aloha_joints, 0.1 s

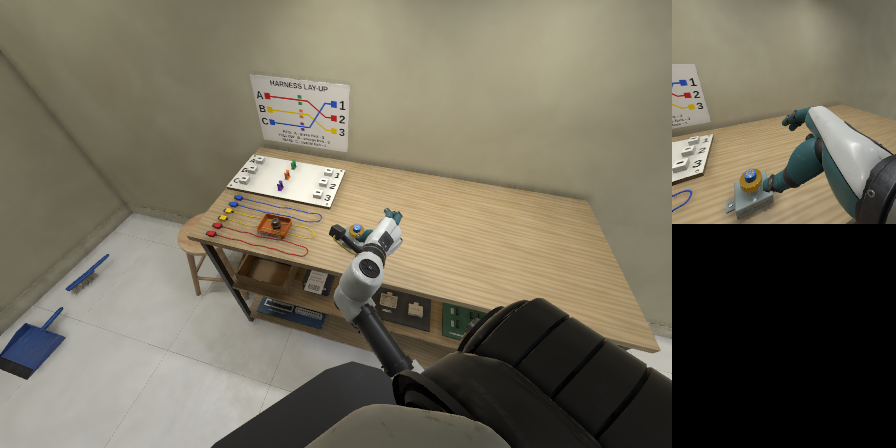R joints -13 5 110 -63 -60 115, 412 -378 167, 71 -30 -64, -1 -91 41, 90, tips 15 -6 124, 24 99 125, 6 99 125, -10 41 65, -21 39 59. Torso joints 433. Base. Head -31 48. Camera 58 -44 714, 57 -34 -75, -52 -85 0
[-0.223, 0.089, 1.914, -1.100, -1.044, 2.004, 0.94, 0.015, -0.006, 0.124, 0.024, 0.099, 0.125, 0.006, 0.099, 0.125, -0.010, 0.041, 0.065, -0.021, 0.039, 0.059, 0.433, 0.000, 0.000, 0.000, -0.546, 0.845]

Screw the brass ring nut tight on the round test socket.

done
